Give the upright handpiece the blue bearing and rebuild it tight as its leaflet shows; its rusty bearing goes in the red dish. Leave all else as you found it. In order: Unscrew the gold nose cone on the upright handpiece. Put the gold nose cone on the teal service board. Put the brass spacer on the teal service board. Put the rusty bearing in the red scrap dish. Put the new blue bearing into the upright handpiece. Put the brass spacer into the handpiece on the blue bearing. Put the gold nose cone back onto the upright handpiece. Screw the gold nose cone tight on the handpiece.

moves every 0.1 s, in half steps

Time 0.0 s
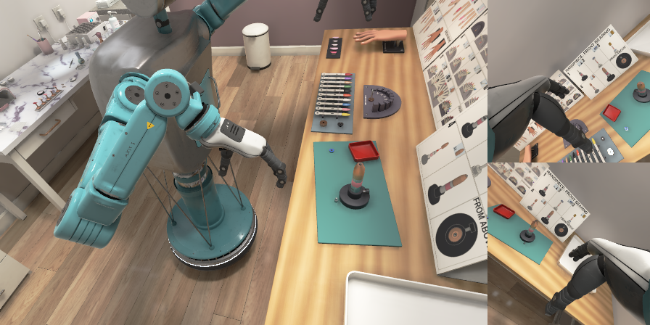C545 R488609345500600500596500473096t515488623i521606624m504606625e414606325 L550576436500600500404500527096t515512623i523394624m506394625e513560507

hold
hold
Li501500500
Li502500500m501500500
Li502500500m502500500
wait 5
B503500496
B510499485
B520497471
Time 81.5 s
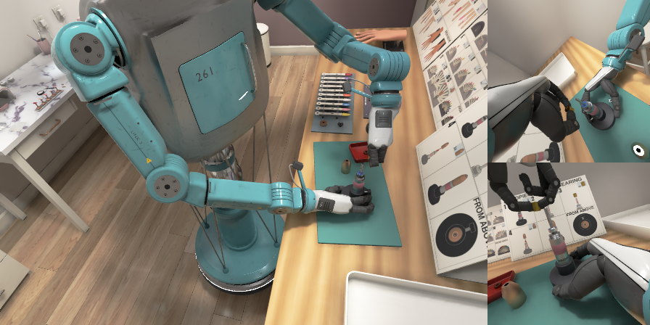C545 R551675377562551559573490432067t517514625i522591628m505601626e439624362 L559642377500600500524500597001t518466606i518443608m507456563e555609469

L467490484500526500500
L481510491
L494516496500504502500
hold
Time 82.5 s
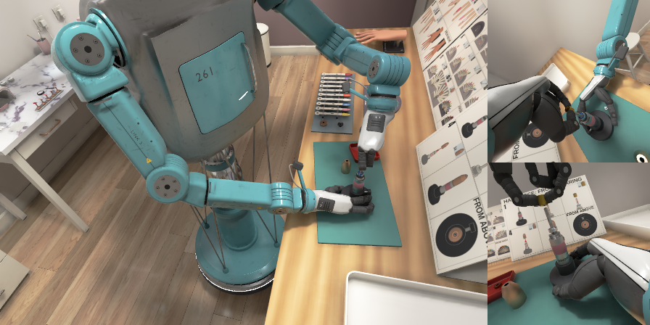C545 R551675377562551559573490432067t517514625i522591628m505601626e439624362 L554643375500600500535500594001t518466606i518443608m507455563e555609465

hold
hold
hold
L500504500
L500508500
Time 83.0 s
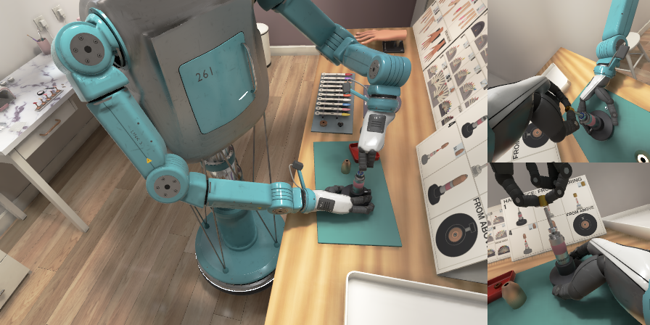C545 R551675377562551559573490432067t517514625i522591628m505601626e439624362 L554644375500600500535500594001t518466606i518443608m507455563e555609465

L500510500
L500508500
hold
L500502500
hold
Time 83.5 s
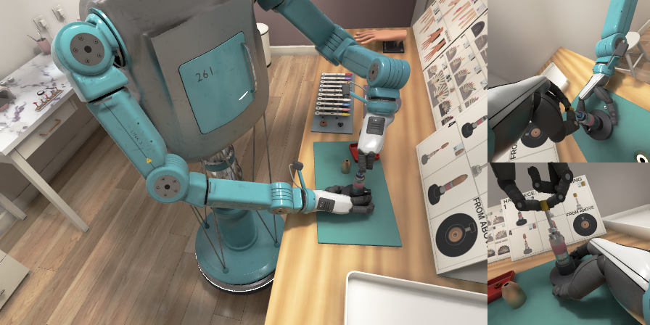C545 R551675377562551559573490432067t517514625i522591628m505601626e439624362 L554645375500600500535500594001t518466606i518443608m507455563e554610465

hold
L500512500
L500526500
L500530500
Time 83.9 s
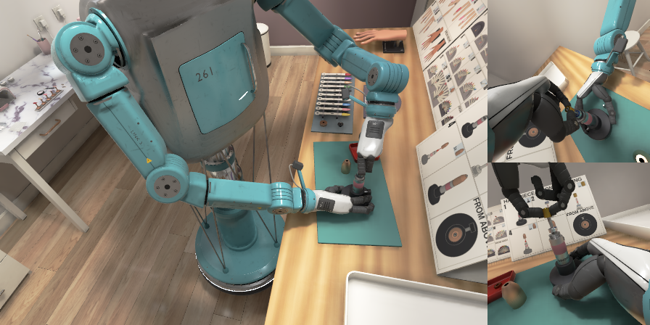C545 R551675377562551559573490432067t517514625i522591628m505601626e439624362 L554648375500600500535500594001t518466606i518443608m507455563e553610466

L500528500
L500520500
L500512500
L500506500
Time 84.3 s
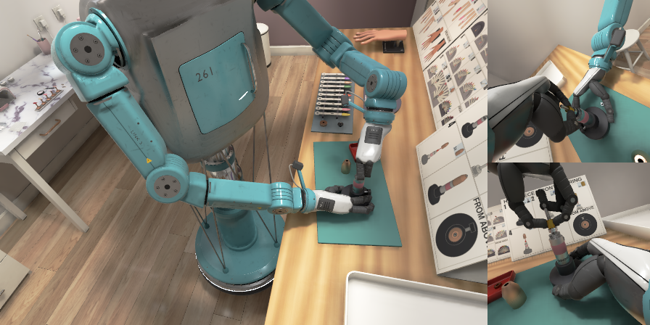C545 R551675377562551559573490432067t517514625i522591628m505601626e439624362 L554652375500600500535500594001t518466606i518443608m507455563e552611466

hold
L500502500
hold
Lt500496498i501506497
Lt500499499i500502499
Lt500501500i500499500
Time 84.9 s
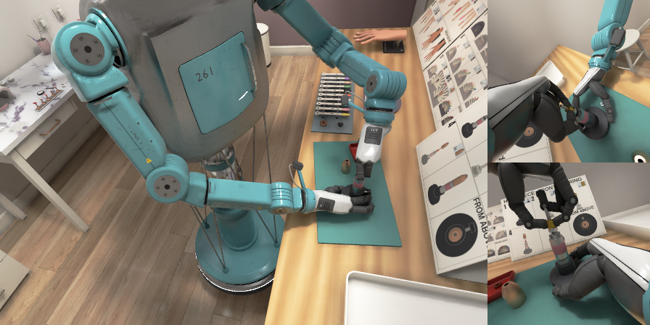C545 R551675377562551559573490432067t517514625i522591628m505601626e439624362 L554652375500600500535500594001t518466606i518443608m507455563e552611466

Lt500502500
L502498500t500503500i500498500
L502480500t500503501i500497500
L500458498t500506501i499492500m500500502
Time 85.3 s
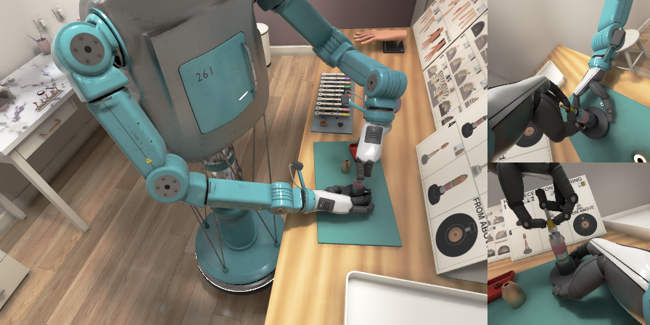C545 R551675377562551559573490432067t517514625i522591628m505601626e439624362 L554651375500600500535500594006t518469606i518441608m507455563e553611466

L500442498i499492500m500501506e510490493
L500436500t499503500m500502507
L500448500m500501507
L502466500m500500506
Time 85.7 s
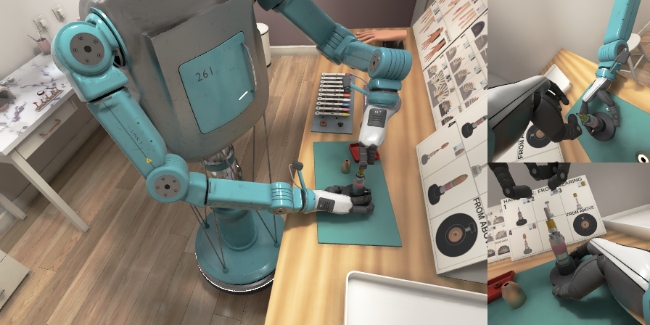C545 R551675377562551559573490432067t517514625i522591628m505601626e439624362 L554638375500600500535500594013t517473607i517433608m507457570e555608464

L500484500
L500494500
hold
hold
hold
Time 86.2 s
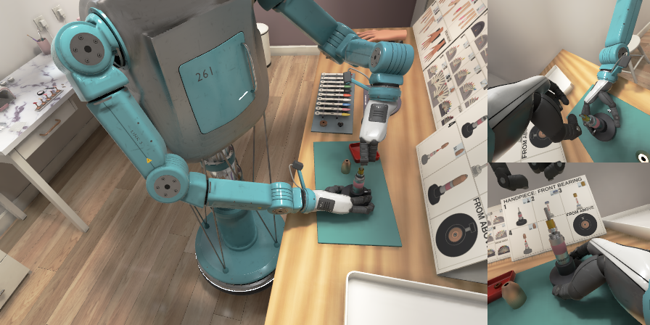C545 R551675377562551559573490432067t517514625i522591628m505601626e439624362 L554636375500600500535500594013t517473607i517433608m507457574e556608464

Lt501502504i499496506m499500505
Lt501512513i500484514m498495523
Lt501525517i501470516m498472544
Lt499532512i506471510m500448544
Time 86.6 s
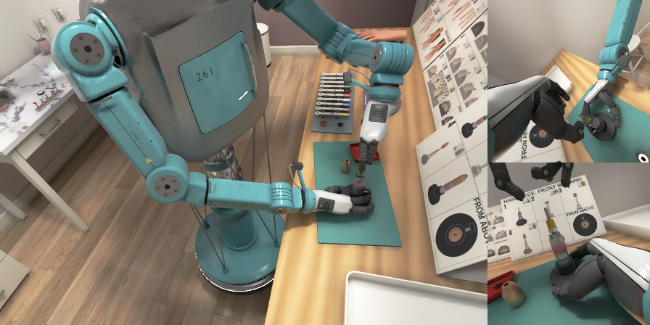C545 R551675377562551559573490432067t517514625i522591628m505601626e439624362 L554636375500600500535500594049t518490622i518407625m505445608e556608464

Lt500527504i503481502m503447528
Lt498515500i504492499m501465508
Lt498507499i503496499m501481500
hold
